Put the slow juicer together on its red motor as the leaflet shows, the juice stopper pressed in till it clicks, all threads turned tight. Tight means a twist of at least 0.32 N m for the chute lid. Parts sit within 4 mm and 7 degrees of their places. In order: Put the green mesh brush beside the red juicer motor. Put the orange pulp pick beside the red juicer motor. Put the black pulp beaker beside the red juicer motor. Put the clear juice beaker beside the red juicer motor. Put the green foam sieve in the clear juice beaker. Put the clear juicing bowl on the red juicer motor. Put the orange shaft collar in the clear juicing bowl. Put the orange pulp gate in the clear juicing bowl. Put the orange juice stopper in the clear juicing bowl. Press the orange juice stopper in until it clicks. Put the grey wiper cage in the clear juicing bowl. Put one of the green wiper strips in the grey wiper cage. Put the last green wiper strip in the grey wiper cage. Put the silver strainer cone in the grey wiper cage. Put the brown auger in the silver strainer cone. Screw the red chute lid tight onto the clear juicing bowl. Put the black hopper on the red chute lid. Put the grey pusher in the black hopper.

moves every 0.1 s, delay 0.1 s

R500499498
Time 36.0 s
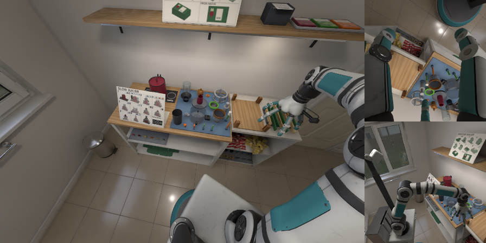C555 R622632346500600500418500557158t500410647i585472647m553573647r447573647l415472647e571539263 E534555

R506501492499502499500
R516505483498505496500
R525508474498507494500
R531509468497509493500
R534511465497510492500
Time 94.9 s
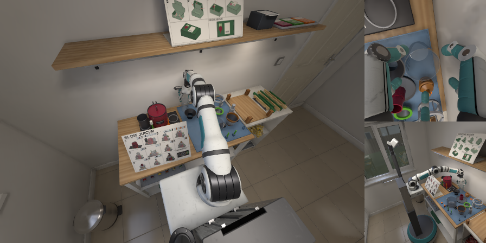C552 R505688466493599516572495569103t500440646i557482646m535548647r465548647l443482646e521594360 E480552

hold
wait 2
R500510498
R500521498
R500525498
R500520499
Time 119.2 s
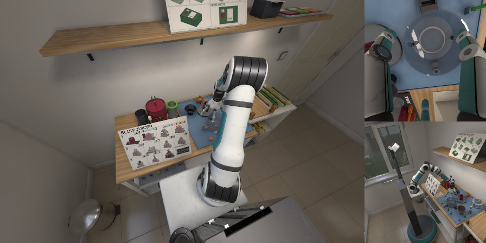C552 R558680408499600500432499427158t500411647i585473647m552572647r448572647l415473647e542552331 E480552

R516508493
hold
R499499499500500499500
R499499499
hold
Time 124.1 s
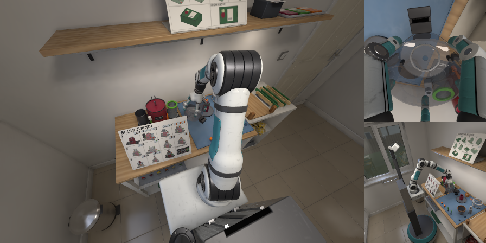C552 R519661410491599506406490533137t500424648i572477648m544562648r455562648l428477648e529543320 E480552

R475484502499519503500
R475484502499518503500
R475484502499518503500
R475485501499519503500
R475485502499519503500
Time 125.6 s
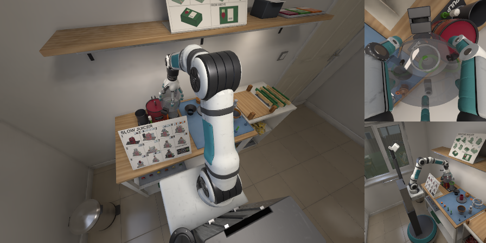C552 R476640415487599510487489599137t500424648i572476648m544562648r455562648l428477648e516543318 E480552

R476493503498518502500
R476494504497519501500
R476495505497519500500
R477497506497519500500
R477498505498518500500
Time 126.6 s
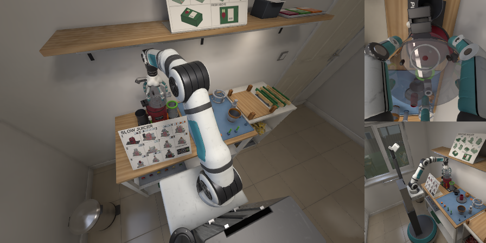C552 R450638422495600507553497585137t500424648i572476648m544562648r455562648l428477648e503555329 E480552

R485500505498513498500
R491499503499508499500
hold
hold
Ri447513494m471455494r530455494
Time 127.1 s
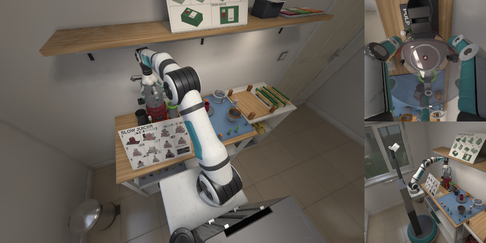C552 R445639423499600505565497576137t500424648i572476648m544562648r455562648l428477648e497561333 E480552

hold
hold
R502499500
hold
R503498500
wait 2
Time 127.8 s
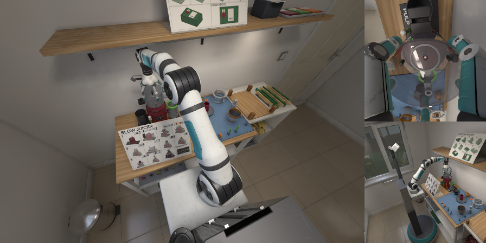C552 R445639424499600505565497576137t500424648i572476648m545562648r455562648l428477648e497561333 E480552

R501498499
R501499500
R501500500499500499500
R501503501498500499500
R501507501498500499500
R501513501498500500500
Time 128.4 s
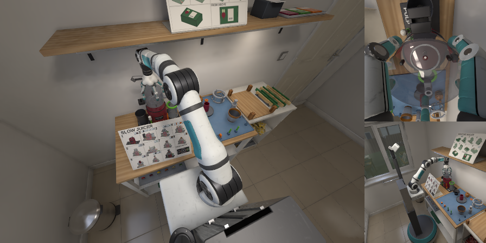C552 R445640424500600503565498576137t500424648i572476648m545562648r455562648l428477648e497563335 E480552

R501519501498500500500
R501520501498500500500
R501517500l552513495
R502511499
hold
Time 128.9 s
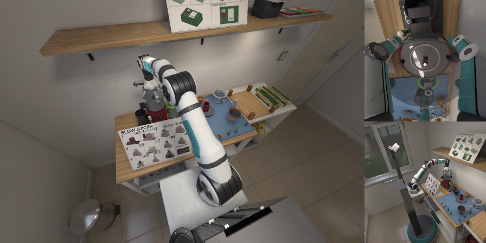C552 R445651425501600500565500576137t500424648i572476648m545562648r455562648l428476648e495568338 E480552

R502499499
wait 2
R501499499t500518502i472507501m485477501r515477501l527507501
Rt500499500i500500501m500500501r500500501l500500501
Ri501500500m500501500r500501500l499500500
hold
R502499499500500500500t500500501m500499500r500499500
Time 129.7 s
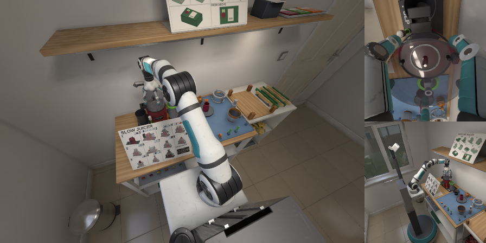C552 R445651425501600500565499576142t500421647i575476648m546564648r454564648l425476648e495568338 E480552

Rt500499500i500499500m501500500r500500501l500500501
Rt500496500i504498501m503503501r497503501l496498501
Rt500492499i508497500m505506500r495506500l492497500
Rt500493499i507498499m504505499r496506498l493497498
Rt500497499i503499498r498503498l497499498
R501493499i500500499m500500499r500500499
R501482499
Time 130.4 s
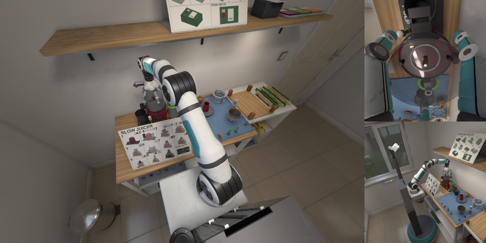C552 R445651425501600500565499576157t500413647i582473647m551570647r450570647l418473648e495568338 E480552

R504475500
R509474502500499502500
R521480507498497505500
R537490513497495508500
R548497518496494509500
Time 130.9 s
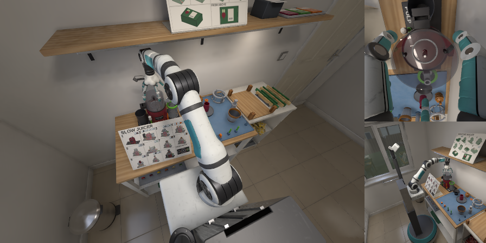C552 R449641427497600499563502577155t500414646i582473647m550569647r450569647l418473647e499565338 E480552

R551499520497494509500
R546501519498495508500
R538504517498495506500
R526504512499496503500
hold
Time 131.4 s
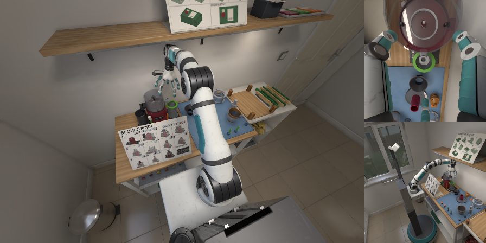C552 R472641436483598493553515583156t500414646i582473647m550569647r450569647l418473647e511566344 E480552

R503499499
hold
R501499499
B500497500
B500489500
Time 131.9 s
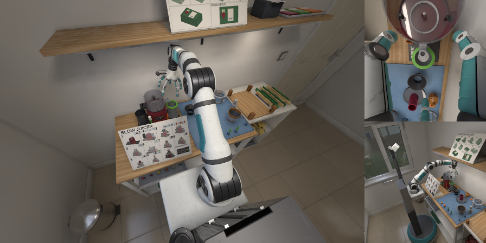C552 R475642438482598493552516584156t500414646i582473647m550569647r450569647l418473647e512567345 E480552

B500476500
B499464501
B499453501
B499445500
B499440500
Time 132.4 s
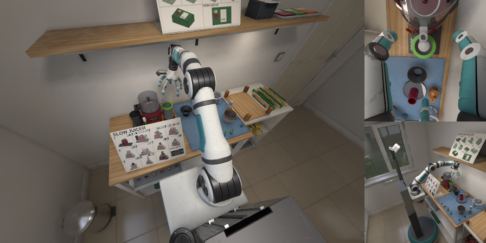C552 R476642438482598493552516584156t500414646i582473647m550569647r450569647l418473647e514567345 E480552

B499437501
B499436501
B499438501
B499443500
B499449500
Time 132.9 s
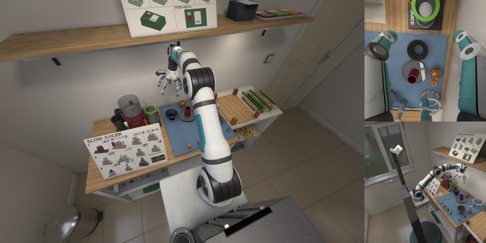C552 R474642438482598492552516584156t500414646i582473647m550569647r450569647l418473647e512567344 E480552

B499458500
B499469501
B499481501
hold
hold
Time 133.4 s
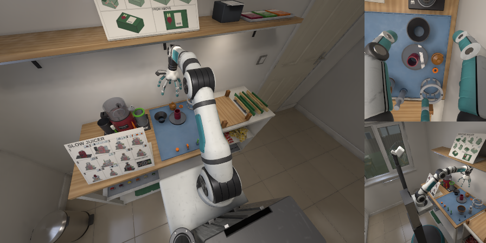C552 R474642438482598492552516584156t500414646i582473647m550569647r450569647l418473647e511567344 E480552

hold
hold
hold
hold
hold
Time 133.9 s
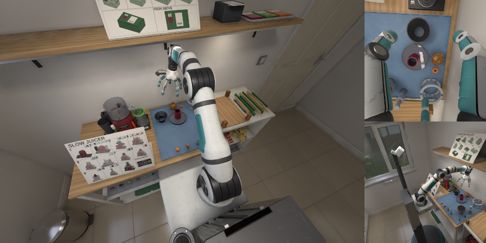C552 R475642438482598492552516584156t500414646i582473647m550569647r450569647l418473647e512567345 E480552

hold
R501500499t500501501r499501500
R501508502501500499500t500505501i497501500m498498500r501498500l503501500
R502517506501500498500t500508500i494502500m496495500r504495500l506502500
R501524509501500497500t500510500i491503500m495493500r506492500l509503500
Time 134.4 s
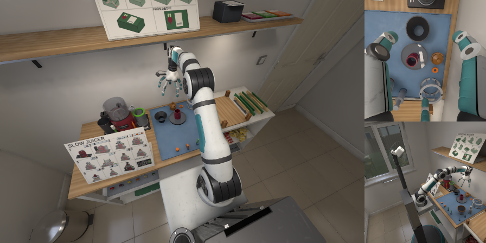C552 R475644439483598493552515584152t500417647i580474647m549568647r450569647l420474647e512568345 E480552

R501529511502500496500t500509499i490504499m494492499r506492499l510503499
R502532512502499496500t500507499i490504499m494492499r506492499l510503499
R502533512502499496500t500505500i490504500m494491500r506492500l510503500
R501533512502500496500t500505500i490503500m494491500r506492500l510503500
R500533513502500496500t500506500i489503500m494491500r506491500l511504500
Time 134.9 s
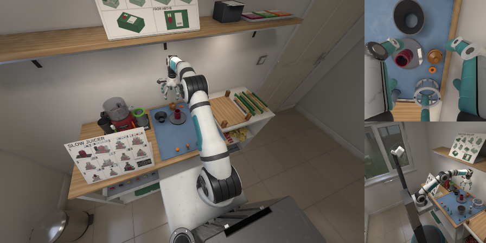C552 R475662445491599495552509585123t500429646i565479646m540556647r459556647l435478646e509578351 E480552

R501532514502499496500t500507500i489503500m493491500r506491500l511504500
R501532514503499496500t500508500i489504500m493491500r507491500l511504500
R500531513503500497500t500508500i489504500m493490500r507491500l511504500
R500530512502500497500t500508500i489504500m493490500r507490500l511504500
R501525509t500508500i489504500m493490500r507490500l511504500
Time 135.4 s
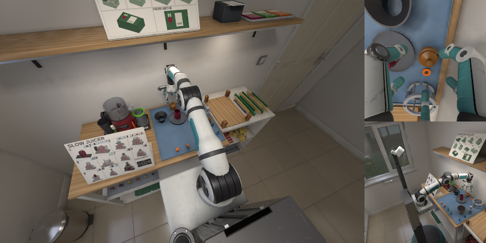C552 R475680453498600499552502585094t500440646i549484646m530542647r469543647l451484647e506595357 E480552

R501519506501499498500t500509500i489503500m493490500r507490500l511504500
R501509502t500510500i489503500m493490500r507490500l511503500
R501503499501500500500t500511500i489503500m493490500r507490500l511503500
Rt500511500i489504500m493490500r507490500l511503500
Rt500511500i489504500m493490500r507490500l512504500
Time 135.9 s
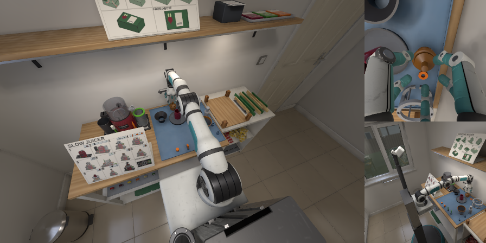C552 R475687456500600500551500586061t500455647i533489647m520528647r479529647l466489647e505606360 E480552

Rt500511500i495502500m497496500r504495500l505502500
Rt500511500i495502500m497496500r504495500l505502500
Rt500512500i496501500l504501500
R501498498t500503499i493502498m495494498r504494498l507502498
Rt500513493i478507488m486482488r513481488l522507488
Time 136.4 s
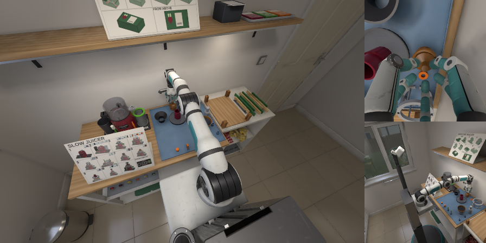C552 R475687456500600500551500586036t500472647i524492647m515520647r485520647l476492647e505606360 E480552

Rt500502500i499500500m500500499r500500499l501500500
Rt500502500i498500499m499499499r501499499l502501499
Rt500509496i490503494m494491494r507491494l510504494
R502503498t500498502i507498503m504505503r496506503l493498503
R502511498t500499501i503499502m502502502r498502502l497499502
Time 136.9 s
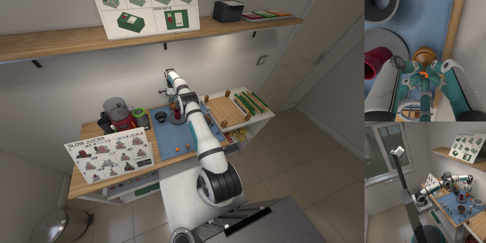C552 R475687456500600500551500586012t500481642i511496641m507509641r493510641l489496641e505606359 E480552

R502515499t500494504i512497506m507510506r493510505l488496506
R502514499m504506503
R501509499r497504502
hold
R501500498l499500500
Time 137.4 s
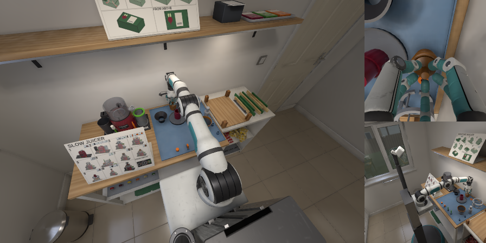C552 R475693456500600500551500586031t500476646i522493646m514519646r486519646l478492647e505609360 E480552

hold
hold
Rt500503500i497501500m498497500r502497500l503501500
Rt500507500i495501500m497496500r503496500l507502500
Rt500510500i495502500m497496500r503496500l505502500
Rt500505500i495502500m497496500r503496500l505502500
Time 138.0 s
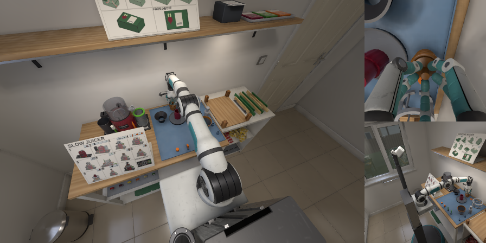C552 R475694456500600500551500586025t500480647i520493647m512517647r488517647l481494647e505609360 E480552

Rt500504500i495502500m497496500r503496500l505502500
Rt500503498i495501497m497496497r503496497l505502497
Rt500514492i482506488m489484488r512484488l519506488
Rt500522486i473509479m483476479r517476479l528509479
R500496497t500524483i469510475m481473475r519474475l531510474
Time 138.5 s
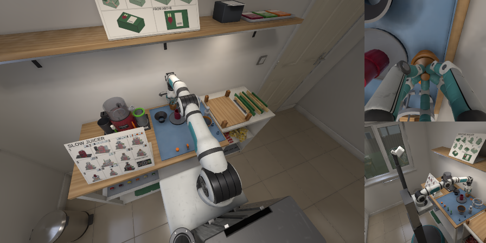C552 R475694456500600500551500586013t500486645i514496645m509512645r491512645l487496645e505609360 E480552

R497493495t500527479i465511469m478470469r521470469l535511468
R492492492t500527480i466511470l535511469
R488495487
R488499487t500527480r522471469
R493503492
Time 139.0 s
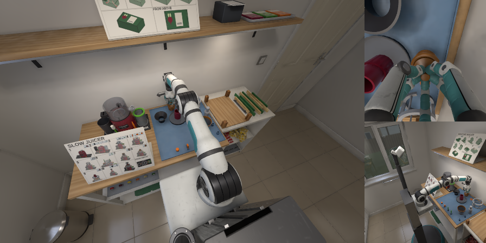C552 R471692452500600500551500586011t500487645i513496644m508511645r492511645l487496645e503603358 E480552

R498504497
hold
hold
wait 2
R501499499t500521486i473508480m483476479r517477479l527508479
Rt500507496i490503494m494491494r506491494l510503494
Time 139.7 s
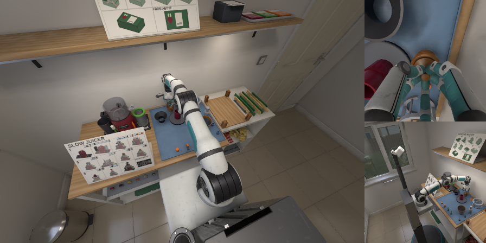C552 R470694451500600500551500586011t500487645i513496644m508512645r492511645l487496645e502602358 E480552

Rt500499500i500500501m500500501r500500501l500500501
Ri501500500m500501500r500501500l499500500
Rt500500499r500500499
Rt500500499i500500499m500500499r500500499l500500499
Rt500498499i502499499m501501499r499502499l498499499
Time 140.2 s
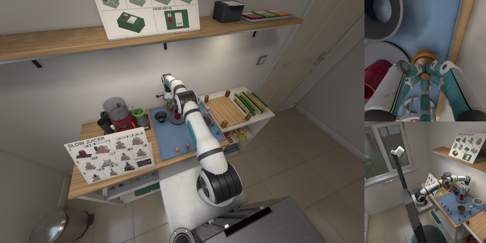C552 R470694451500600500551500586016t500485646i515496646m509514646r490513646l485495646e502602358 E480552

Rt500492500i507498499m504506499r496506499l493498499
Rt500490501i508497500m506508500r495507500l491497500
Rt500493501i506498501m505506501r496505501l493498501
R501497499t500497501i504498502m502502502r498503502
R501488499l499499501
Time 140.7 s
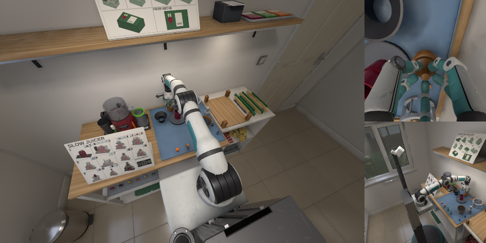C552 R470694451500600500551500586032t500476646i522493645m514520645r486519645l478493645e502602358 E480552

R502478499500499500500m500500501
R504476498500495501500
R506481498500491501500
R507489499501489501500
R506496499501489501500
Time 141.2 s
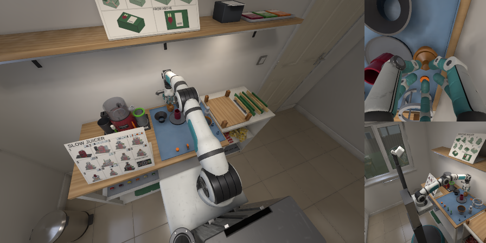C552 R471685451499600500545500589034t500475646i523492646m514520647r485520647l476492646e503596357 E480552

R504499499500493501500
hold
hold
hold
B500496500
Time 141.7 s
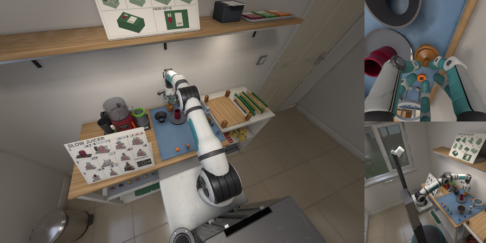C552 R472684451498600501536500593034t500475646i523492646m514520647r485520647l476492646e504595357 E480552

B500484500
B499468500
B499456499
B499452499
B500457500
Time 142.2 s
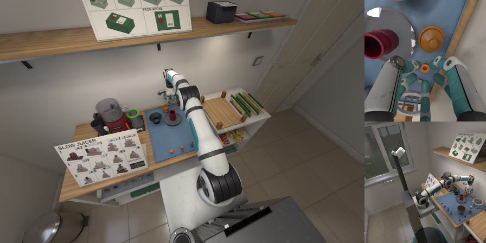C552 R473684451498600501536500593034t500475646i523492646m514520647r485520647l476492646e502595356 E480552

B500471500
B500488500
hold
hold
hold
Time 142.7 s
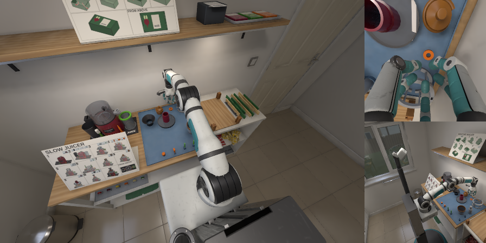C552 R471684451498600501536500593034t500475646i523492646m514520647r485520647l476492646e504595357 E480552

hold
hold
hold
hold
hold
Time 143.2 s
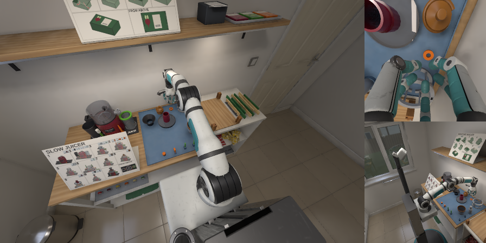C552 R472684451498600501536500593034t500475646i523492646m514520647r485520647l476492646e504595357 E480552

R500513500500496500500t500496500i504499500m503503500r498503500l496499500
R499528502500492499500t500494500i505498500m503504500r497504500l495499500
R499538504500489499500m503504500
R499538505500489499500
R500533504500492499500
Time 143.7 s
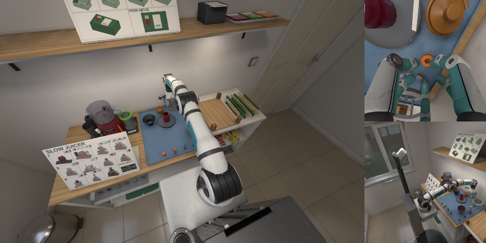C552 R471697452499600500524500597043t500470646i528491646m517524647r483524647l472491646e503604359 E480552

R500526504500495500500i501500500
R500513502
R501504499
R501498498501500500500
hold
